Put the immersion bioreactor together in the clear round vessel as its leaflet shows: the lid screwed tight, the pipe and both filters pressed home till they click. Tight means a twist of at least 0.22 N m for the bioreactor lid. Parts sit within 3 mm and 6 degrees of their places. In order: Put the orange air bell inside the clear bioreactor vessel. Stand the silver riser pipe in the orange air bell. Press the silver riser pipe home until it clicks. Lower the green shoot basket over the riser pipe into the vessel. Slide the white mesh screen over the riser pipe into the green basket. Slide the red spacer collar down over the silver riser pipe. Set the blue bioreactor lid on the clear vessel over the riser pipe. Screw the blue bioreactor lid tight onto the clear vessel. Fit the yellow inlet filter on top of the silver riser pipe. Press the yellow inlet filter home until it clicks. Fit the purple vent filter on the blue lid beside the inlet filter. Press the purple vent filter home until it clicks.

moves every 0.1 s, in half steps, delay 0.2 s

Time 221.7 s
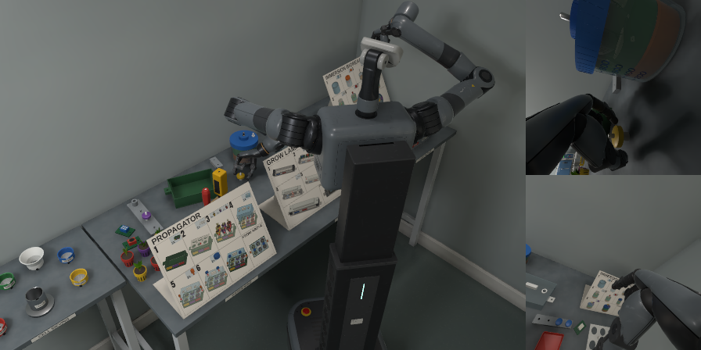C539 R614706701500600500463500593070t517487622i529604624m506544575r487540566e687702631 L472827659467580449591513460030t516486624i526422625m506456574r487460566e474725626

L502458499505498496500
L499460498514496489500
L498462497524494485500
L496466495527492482500
L498466497527492482500
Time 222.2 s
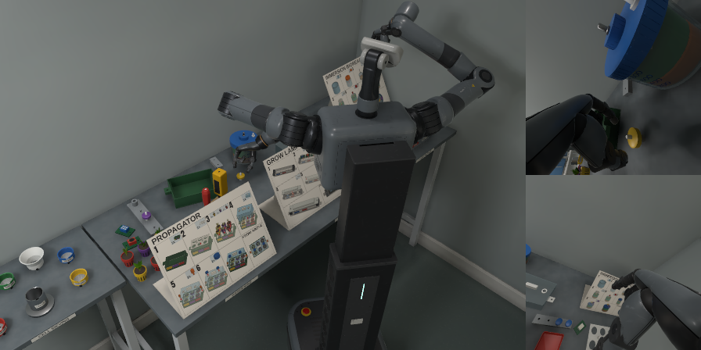C539 R614706701500600500463500593070t517487622i529604624m506544575r487540566e687702631 L472817659472585456592511463030t516486624i526422625m506456575r487460567e469717623

L499466496528492484500
L499468496528492484500
L499468498528492484500
L498468497528492484500
L498468497529492486500
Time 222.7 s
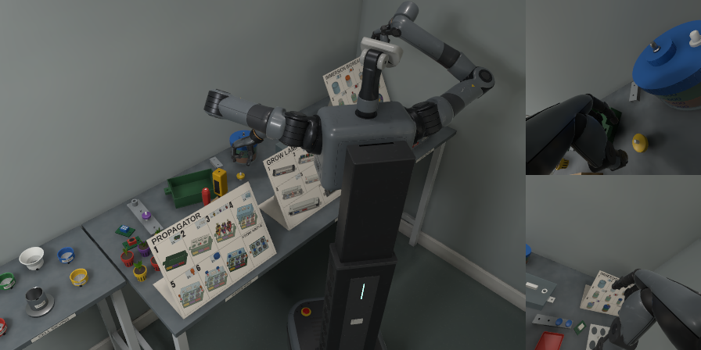C539 R614706701500600500463500593070t517487622i529604624m506544575r487540566e687702631 L472808659489597479596505472030t516486624i526422625m506456575r487460567e459707610

L499470496528494487500
L500482497517496492500
hold
hold
hold
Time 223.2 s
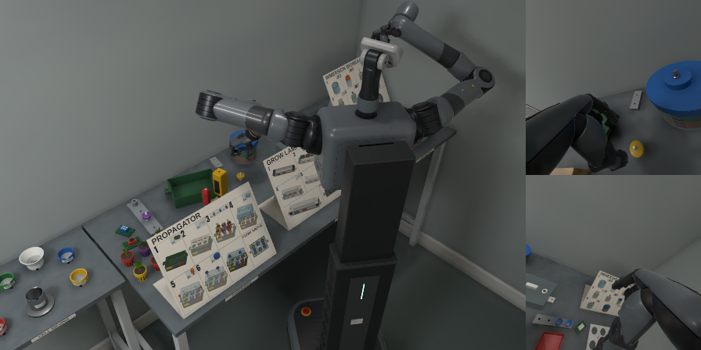C539 R614705700500600500463500593070t517487622i529604624m506544575r487540566e687702631 L472801659500600501598500478030t516486624i526422625m506456575r487460567e453701597

hold
hold
hold
hold
hold
